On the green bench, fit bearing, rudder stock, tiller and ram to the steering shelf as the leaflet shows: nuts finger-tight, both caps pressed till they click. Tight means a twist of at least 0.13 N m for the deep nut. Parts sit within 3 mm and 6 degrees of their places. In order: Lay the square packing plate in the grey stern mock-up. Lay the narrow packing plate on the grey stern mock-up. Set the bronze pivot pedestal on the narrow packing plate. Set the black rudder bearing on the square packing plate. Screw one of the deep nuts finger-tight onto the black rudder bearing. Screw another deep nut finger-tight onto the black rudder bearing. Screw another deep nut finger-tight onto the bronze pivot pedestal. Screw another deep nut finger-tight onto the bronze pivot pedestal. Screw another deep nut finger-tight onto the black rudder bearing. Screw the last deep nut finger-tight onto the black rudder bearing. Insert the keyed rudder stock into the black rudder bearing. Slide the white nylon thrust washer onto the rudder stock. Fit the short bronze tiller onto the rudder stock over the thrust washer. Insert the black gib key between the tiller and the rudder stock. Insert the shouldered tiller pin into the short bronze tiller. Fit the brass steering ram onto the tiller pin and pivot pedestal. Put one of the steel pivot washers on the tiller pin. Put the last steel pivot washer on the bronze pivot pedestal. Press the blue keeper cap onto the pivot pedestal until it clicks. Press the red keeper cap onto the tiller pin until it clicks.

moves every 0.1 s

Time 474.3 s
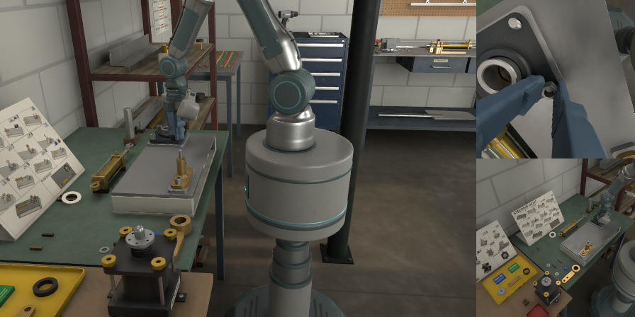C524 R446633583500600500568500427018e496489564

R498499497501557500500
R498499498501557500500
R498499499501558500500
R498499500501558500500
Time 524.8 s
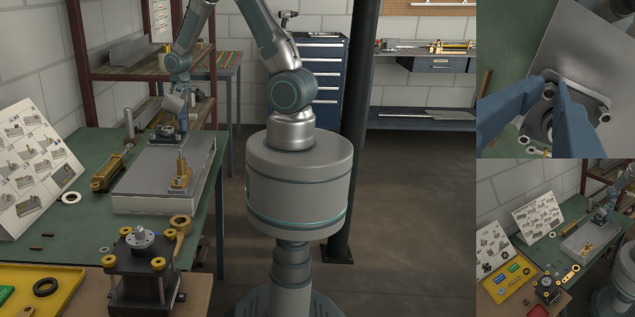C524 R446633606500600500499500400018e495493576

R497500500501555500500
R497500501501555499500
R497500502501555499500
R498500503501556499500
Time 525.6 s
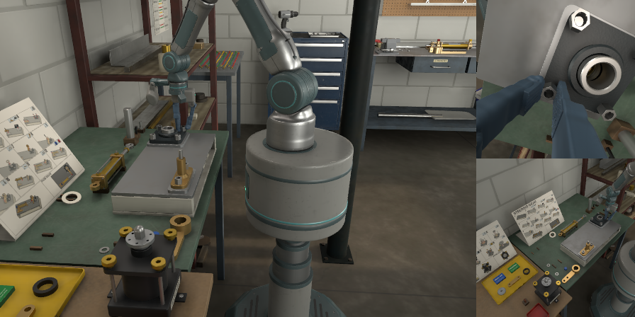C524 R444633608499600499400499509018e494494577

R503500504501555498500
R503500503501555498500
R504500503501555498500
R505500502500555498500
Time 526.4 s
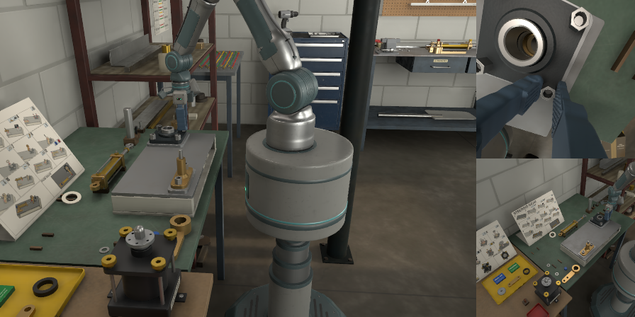C524 R446633611499600500501500600020e495494578

hold
R501500498499502500500
hold
hold
R501499498499502500510
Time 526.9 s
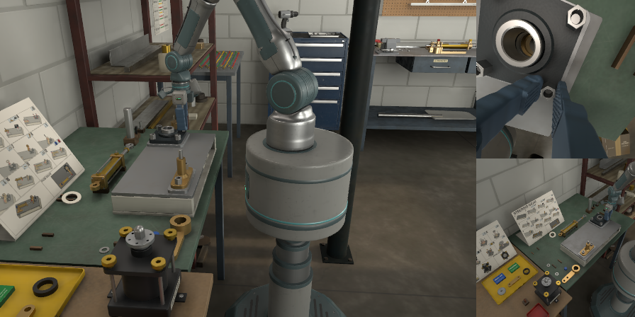C524 R446633610500600500502500600020e495494578

R501499498499502500508
hold
R501499498
hold
hold
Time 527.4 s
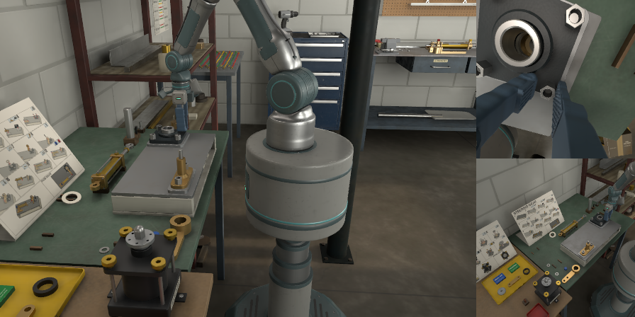C524 R446633611500600500504501600028e495494578

R501483499500499500500
R499468500500496500500
R494470502500482500500
R488482505500466500516
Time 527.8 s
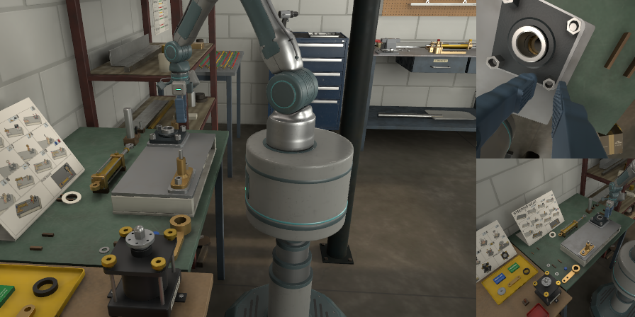C524 R445624611500600500492500600028e500490575

R483489508500458500500
R482489507500455500500
R483489506500454500500
R483489506500454501500
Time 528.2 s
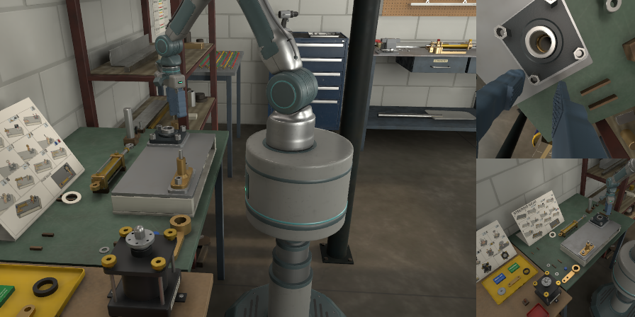C524 R437620614501600500432501573044e497492576

R483490506499455501500
R483491506499455500500
R483493507500455500500
R483493507500455501500
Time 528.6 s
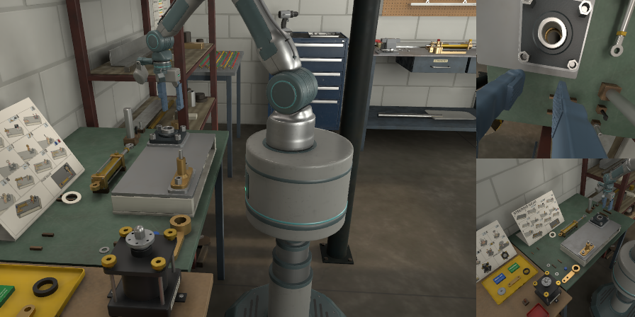C524 R429616618501600500401501513044e493494577

R483495506499454501500
R483496506499454501500
R483497506500455501500
R483497506500455501500
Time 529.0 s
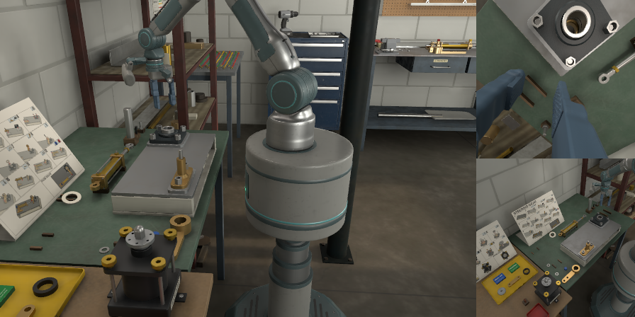C524 R422615621501600500416501446044e489498579

R483498506500454501500
R483499506500454500500
R483499506500455500500
R483499506499455500500
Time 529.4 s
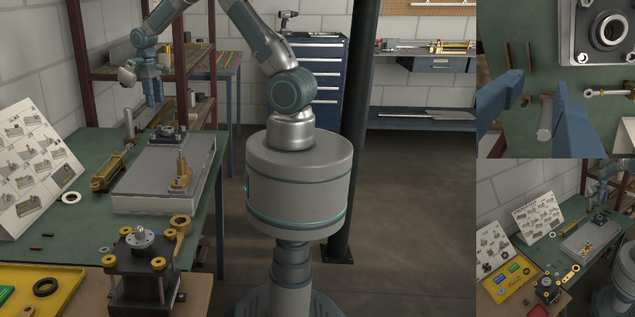C524 R414615624501600501470501405044e484502581

R483499506499455500500
R483499506500454501500
R483499506500454501500
R483498506500455501500
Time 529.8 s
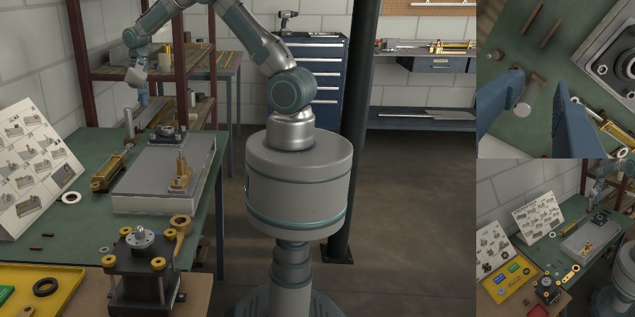C524 R407615626500600500530500405044e479507584

R483499506500455500500
R483498506500455500500
R483498506500455501500
R484499506500456501500
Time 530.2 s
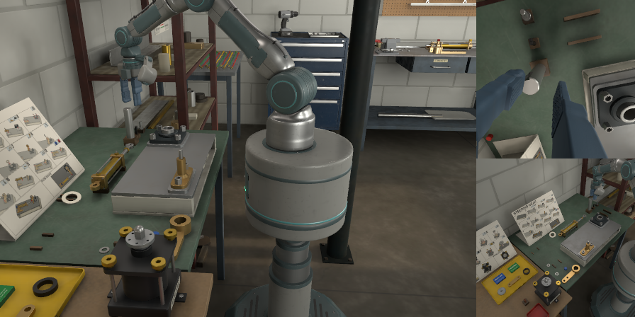C524 R398615630500600500588500453044e474513586

R488499504500464500500
R491499503500475500500
R496498501500487501500
hold
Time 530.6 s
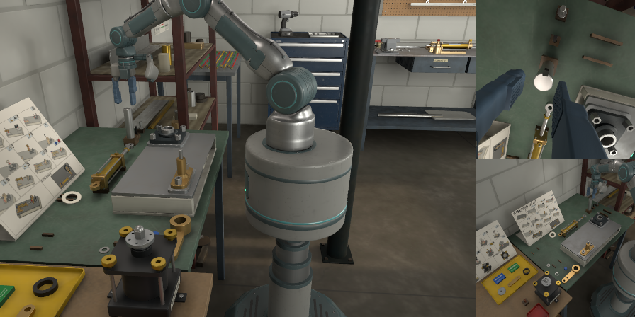C524 R393615632500600500600500491044e472517587

R501498499
hold
R500500499500500500500
R499504499500499500500
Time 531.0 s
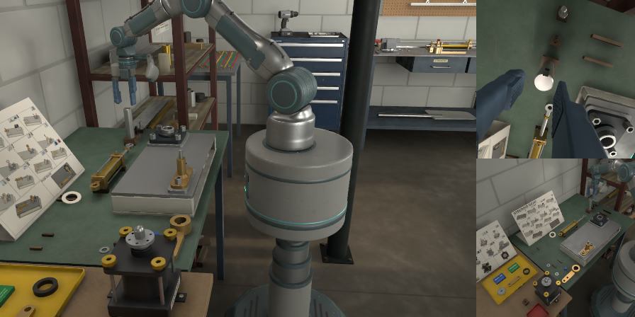C524 R393615632499600500600501491044e471517587

R499510498500498499500
R500514498
R500515499
R501513499
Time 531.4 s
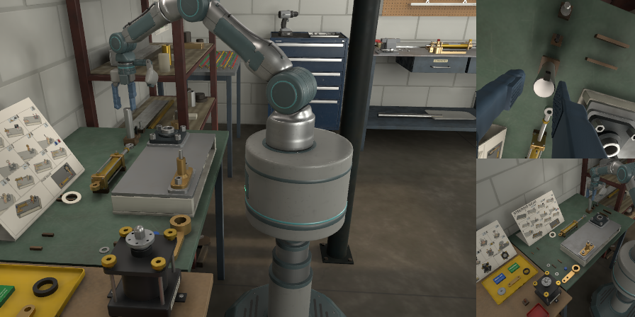C524 R393621632501600500600499493044e469520588

R502510499
R501508499
R501506499
R501505498
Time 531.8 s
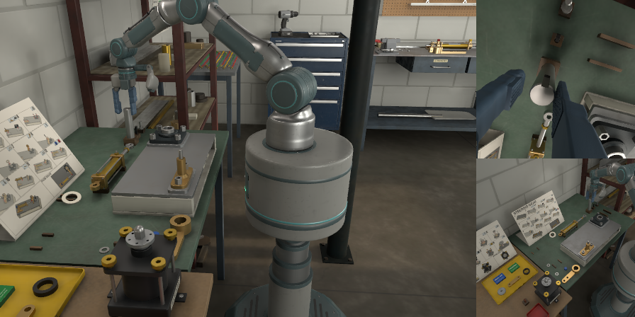C524 R393626632500600500600500493044e468522589

R501503498
R501501499
hold
R501498499501500501460
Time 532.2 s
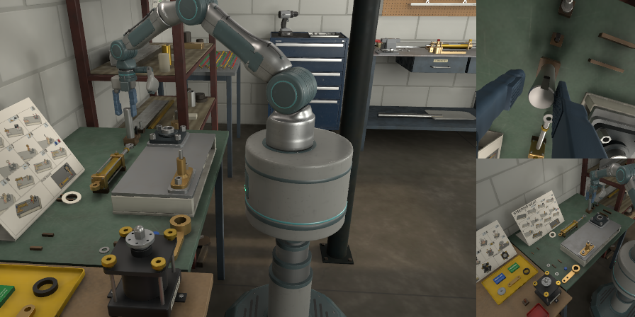C524 R393627632500600500600500493044e468522589

R501498499501500501460
R501498498500500500460
R501499499500500500462
hold
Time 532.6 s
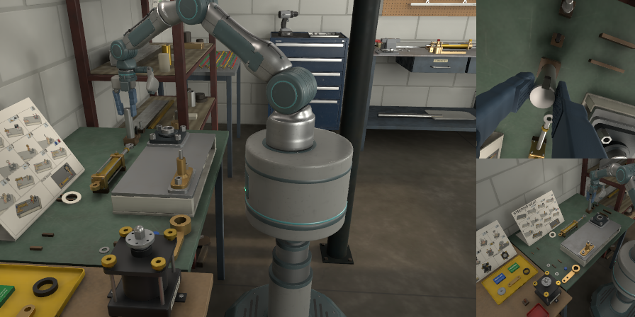C524 R393627632500600500600500493031e468522589

hold
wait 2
R502488499
R502478499
R502466499
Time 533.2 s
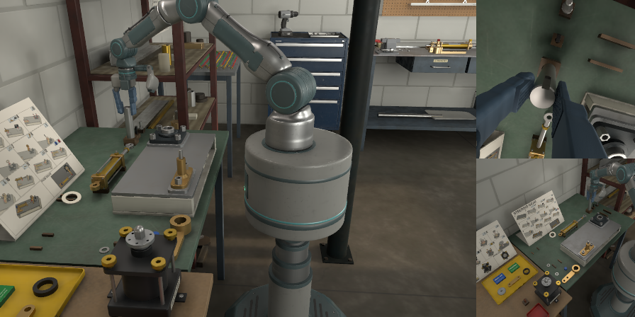C524 R393624632500600500600500493031e469520588

R503461497500502500500
R509454491500511499500
R515451484501522500500
R520449478501529501500
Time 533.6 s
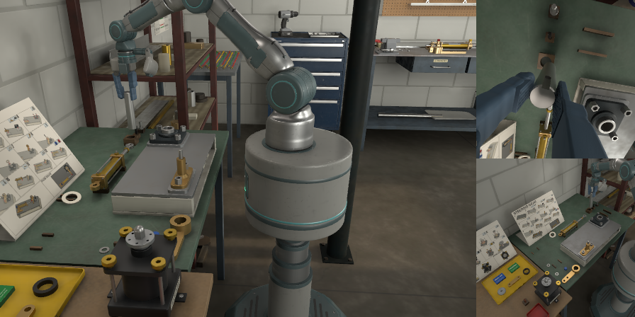C524 R395609630501600500598499481031e475511584

R523452476500532501500
R526462474500536500500
R528475471500541500500
R530488469500543500500
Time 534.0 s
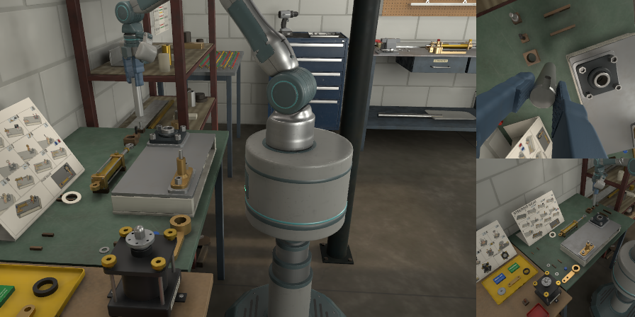C524 R407592617501600500570500429031e487497575

R530496469500542501500
R530501470500542501500
R529503471500540500500
R523503476500533499500
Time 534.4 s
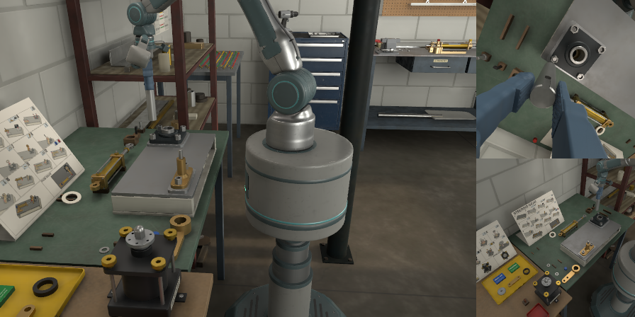C524 R418593606500600500521500402031e498489568

R516501483500523500500
R509498492500512500500
hold
R501496499
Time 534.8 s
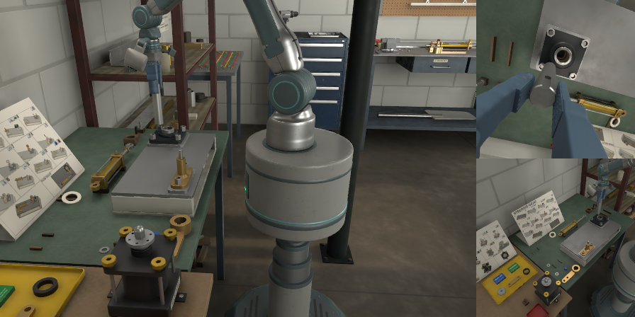C524 R424595600500600499492499400031e501487566

hold
hold
hold
hold
R502496499501500500500
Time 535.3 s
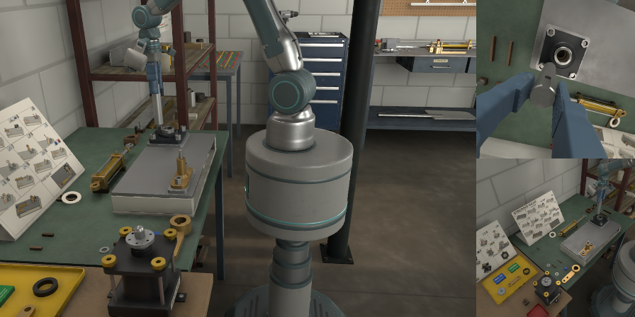C524 R424595600500600499492499400031e501487566

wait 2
R501495499
hold
R506496495
R515496488
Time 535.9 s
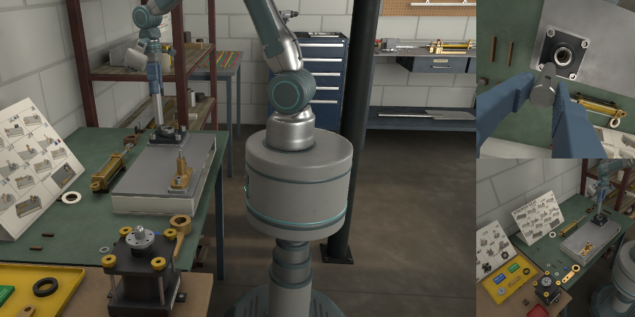C524 R424595600500600499492499400031e502487565

R521496483
R522496483501500500500
R516497488
hold
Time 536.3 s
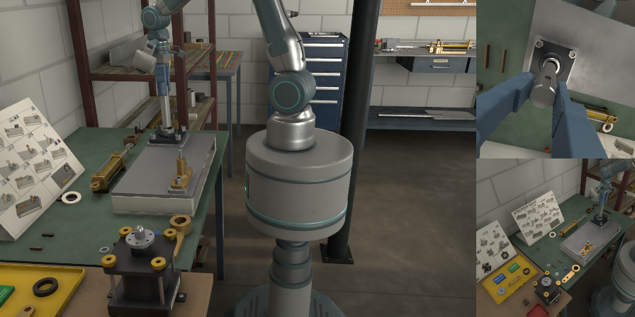C524 R433595593500600500492500400031e509483561

hold
hold
hold
R502497499
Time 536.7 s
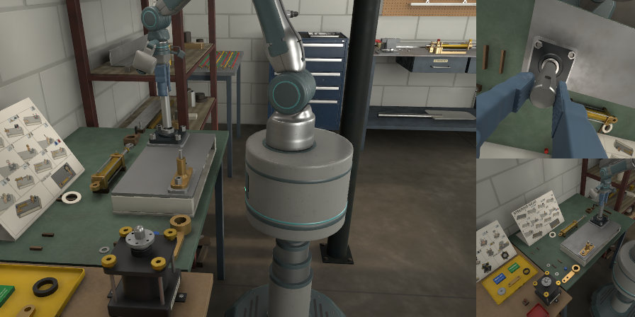C524 R433596593500600500492500400031e509484561

R502499499
R501500499
R501500499
R501500499
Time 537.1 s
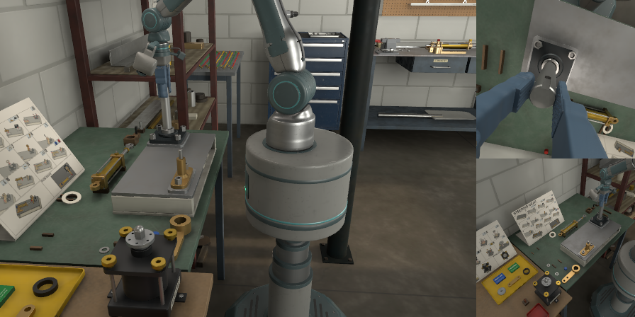C524 R433597593500600500492500400031e508484561

R502500499
R501501499
R501501499
R501500499
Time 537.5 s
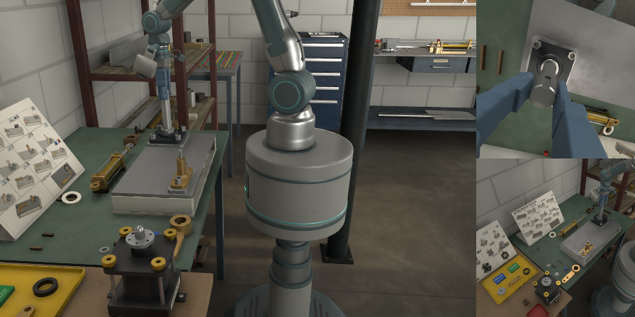C524 R433599593500600500492500400031e508484562

hold
hold
hold
R501502500
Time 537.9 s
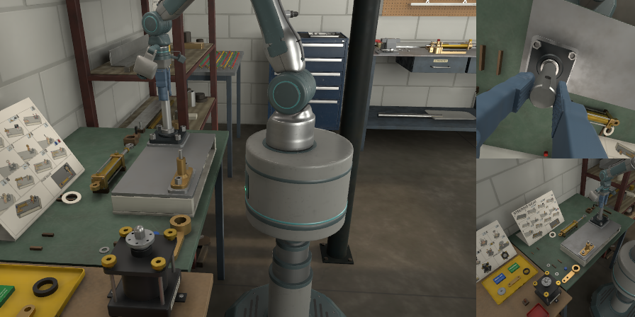C524 R433600593500600500492500400031e507484562

R501510500
R501514499
R501514499
R502514499
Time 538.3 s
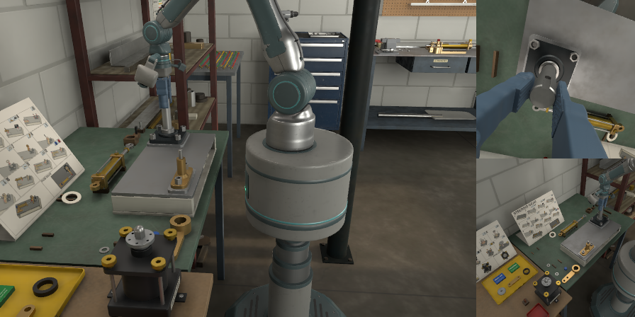C524 R433608593500600500492500400031e504486563

R501513500
R501513500
R501514499
R501514499
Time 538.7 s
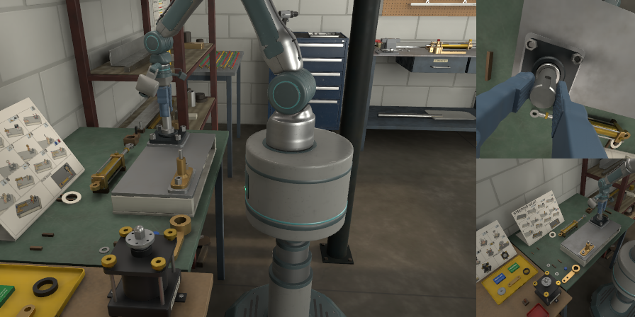C524 R433616593500600500492500400031e500488565

R501514499
R501511500
R501509500
R501505499
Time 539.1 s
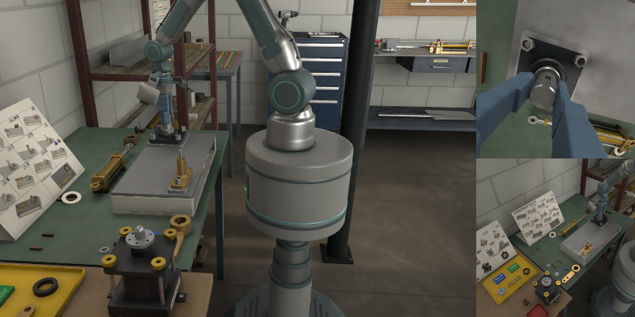C524 R433622593500600500492500400031e496490567

R501503499
R501502499
R501501500
R501499500
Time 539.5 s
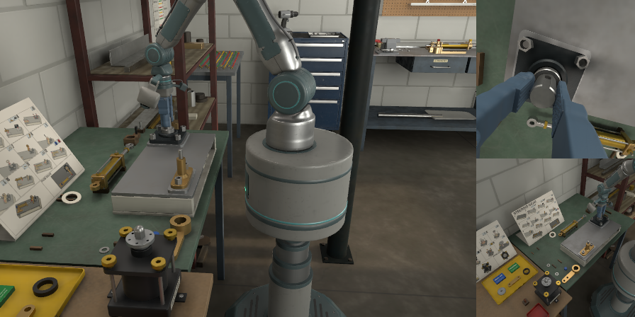C524 R433624593500600500492500400031e494491567

hold
hold
R501499499500500500510
R501499499500500500509
hold
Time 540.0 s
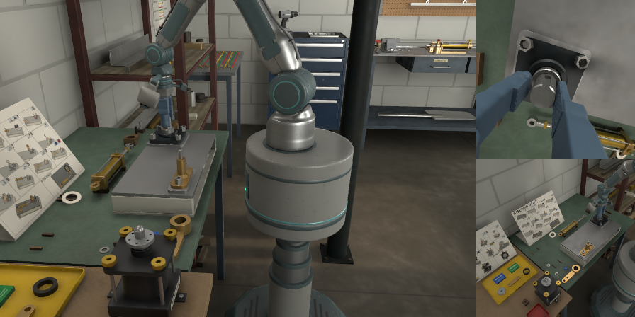C524 R433624593500600500492500400040e494491567

hold
hold
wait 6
R501490499
R501480499
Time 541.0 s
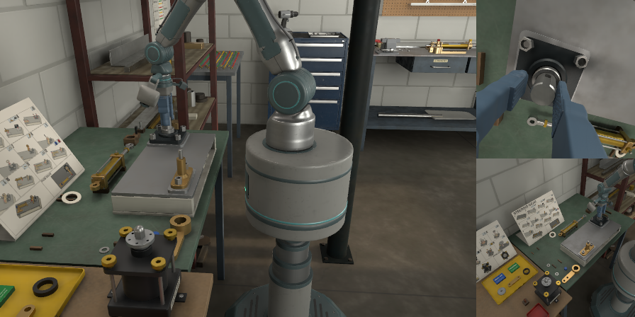C524 R433622593500600500492500400040e495491567

R501473499
R497473496500501500500
R482485484500503501500
R465499471500505502524
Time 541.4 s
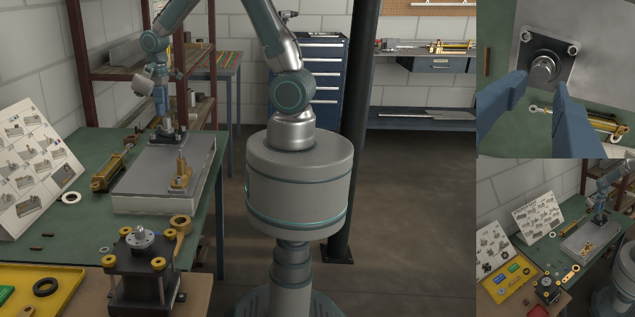C524 R428614589499600500489500401040e499488564

R455508464500506503500
R453510462500507504500
R455509461499507504500
R455507460499507505500
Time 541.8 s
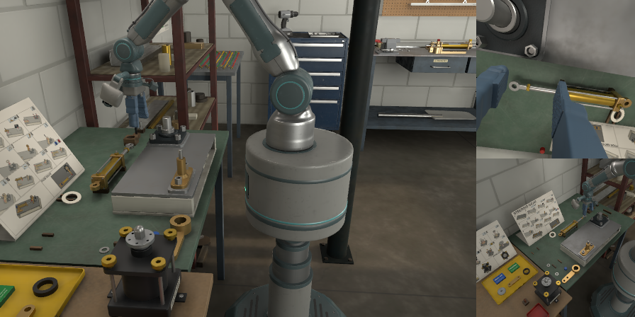C524 R407618572495600500479499402064e486494559

R456505459500507505500
R458504457500508505500
R460502454500508505500
R461500453500508505500
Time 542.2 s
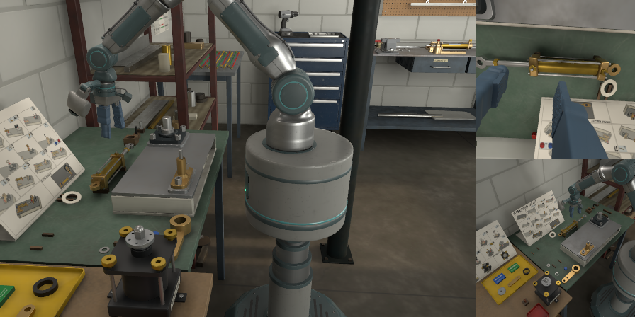C524 R389620553489599501467498405064e476501551

R462499452500508506500
R463500452500508506500
R465503451500509505500
R467509452500509505500
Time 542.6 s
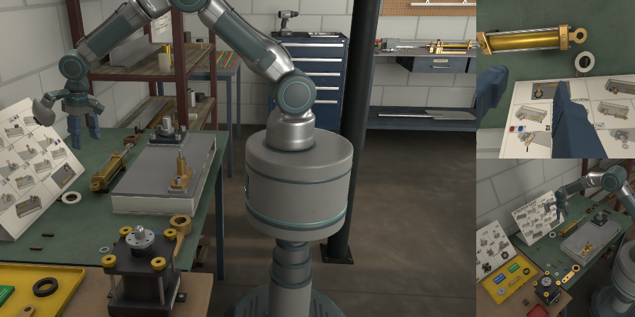C524 R373621532483599504455496411064e468509540

R475521454501508505500
R484533458501507505500
R494544465500506505500
R501548473500505504500
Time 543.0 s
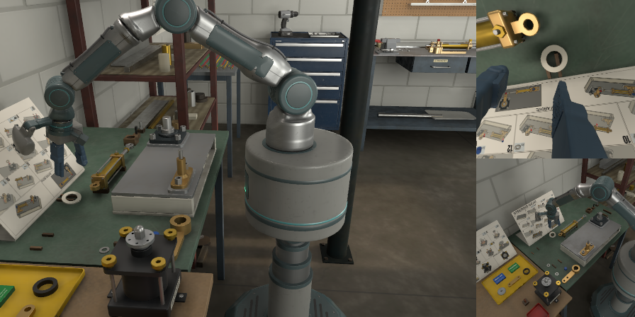C524 R367634516479598507447495415064e460521529

R504541480500503503500
R504529486500502502500
R503514494
R502504499
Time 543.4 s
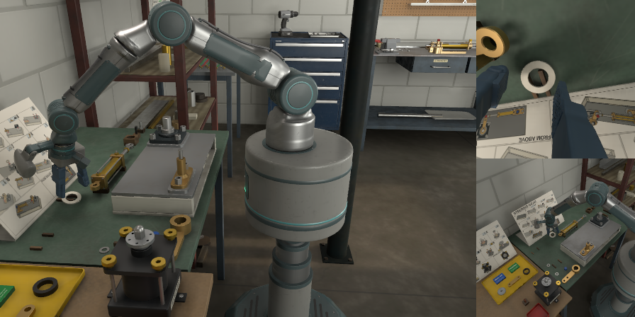C524 R368648509477597508444494417064e457528524

hold
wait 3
R501498502
hold
R501498502
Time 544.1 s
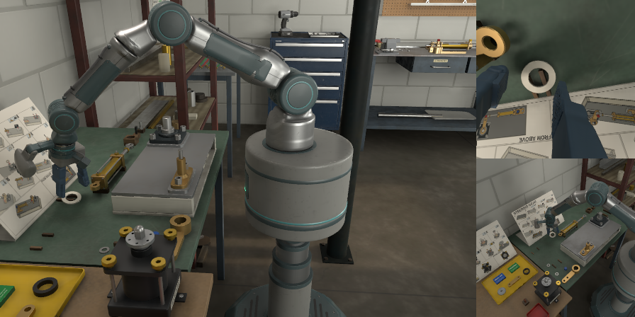C524 R368648509477597508444494417064e457528524

hold
hold
hold
R500504500501500501500
R500509499502500502500
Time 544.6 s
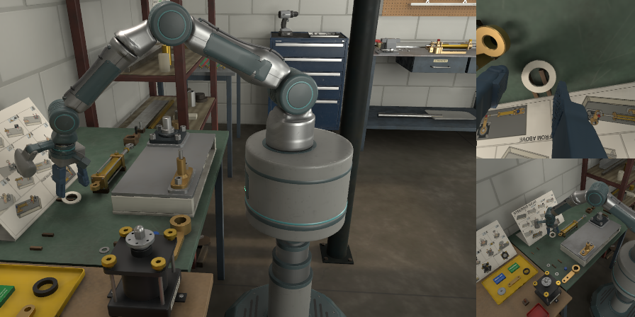C524 R368649509476597509444494417064e456528524

R500511500502500501500
R500509502
R499507503
R499505502
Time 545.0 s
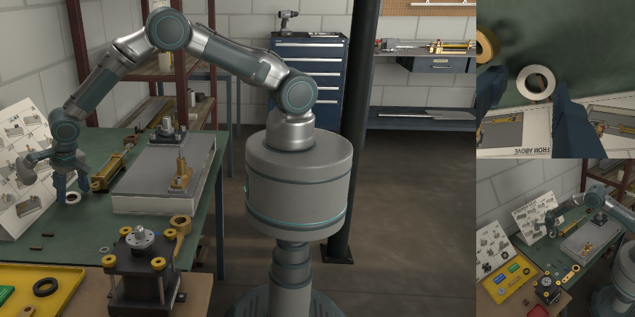C524 R367654510476596510444495417064e455532523

R500504502
R500503502
R501501501
hold
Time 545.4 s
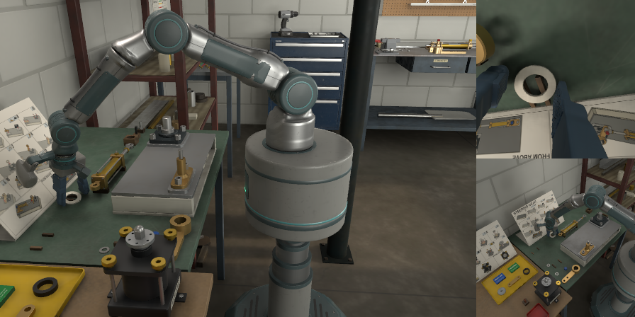C524 R367656510476596510444495417064e454533523

hold
hold
hold
R501499501500500500485
hold
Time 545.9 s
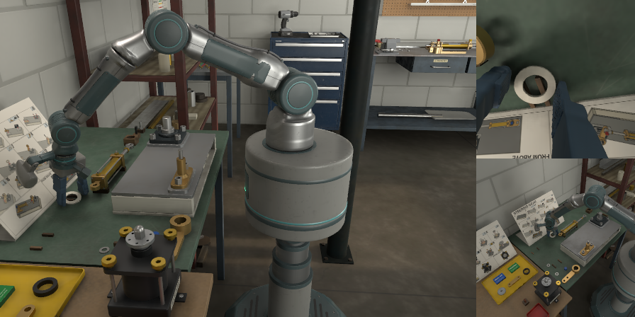C524 R367656510476596510444495417055e454533523

hold
R501498501
hold
R501498501500500500494
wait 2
R501489501
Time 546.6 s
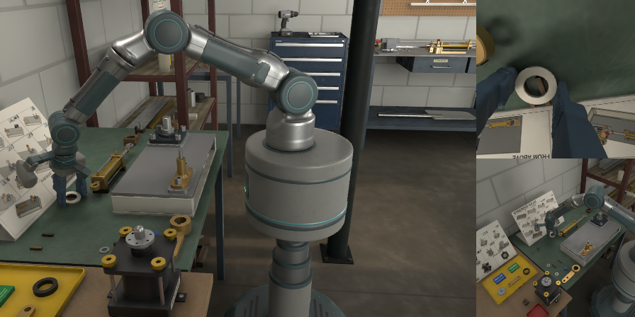C524 R367656510476596511444495417054e454533523

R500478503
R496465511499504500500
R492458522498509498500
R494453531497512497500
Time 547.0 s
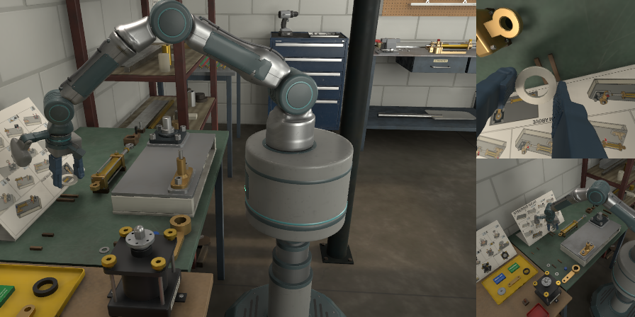C524 R364640516478597511437494422054e457527527

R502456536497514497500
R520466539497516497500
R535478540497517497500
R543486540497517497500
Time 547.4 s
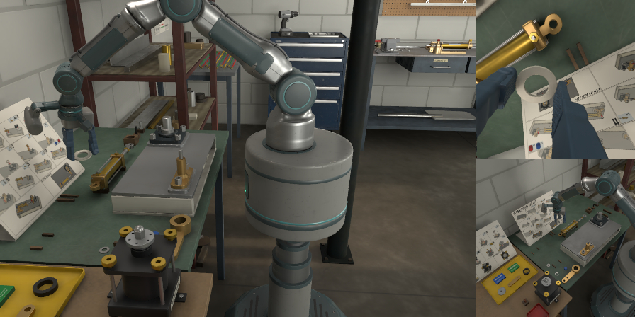C524 R371628531483598510422493437054e463515536

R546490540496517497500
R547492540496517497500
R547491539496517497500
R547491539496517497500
